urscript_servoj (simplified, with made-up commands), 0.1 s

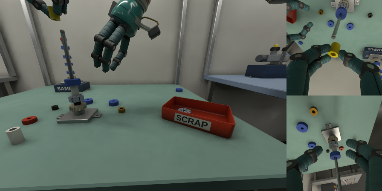R joints 111 66 -67 116 99 -66 -76, 479 -37 160, 13 45 -88, -89 45 10, 45, tips 0 -32 145, 12 31 147, -12 31 147. L joints 149 72 -97 107 -67 61 130, 531 77 288, 34 -37 -87, 46 87 -19, 12, tips 0 15 146, 12 -14 147, -12 -14 146. Torso joints 378. Base. Head -19 18. Camera 183 -31 165, 90 -31 -30, -32 -95 0
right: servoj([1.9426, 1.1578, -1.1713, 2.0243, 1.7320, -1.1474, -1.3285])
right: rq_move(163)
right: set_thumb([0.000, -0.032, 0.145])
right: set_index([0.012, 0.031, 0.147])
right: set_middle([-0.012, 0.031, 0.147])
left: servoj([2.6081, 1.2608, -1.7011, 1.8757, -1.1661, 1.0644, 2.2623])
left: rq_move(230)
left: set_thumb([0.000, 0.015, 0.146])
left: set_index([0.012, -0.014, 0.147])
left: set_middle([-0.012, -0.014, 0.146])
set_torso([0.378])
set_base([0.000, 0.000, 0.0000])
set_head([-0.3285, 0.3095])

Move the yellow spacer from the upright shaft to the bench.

right: servoj([1.9786, 1.0268, -1.1997, 1.9493, 1.6458, -1.1509, -1.1905])
right: set_thumb([0.000, -0.031, 0.145])
right: set_middle([-0.012, 0.030, 0.147])
left: servoj([2.5333, 1.3214, -1.7052, 1.8744, -1.1794, 1.0304, 2.1418])
left: rq_move(255)
left: set_thumb([0.000, 0.012, 0.145])
left: set_index([0.012, -0.010, 0.146])
left: set_middle([-0.012, -0.013, 0.147])
set_base([0.000, 0.000, 0.0001])
set_head([-0.3256, 0.3094])
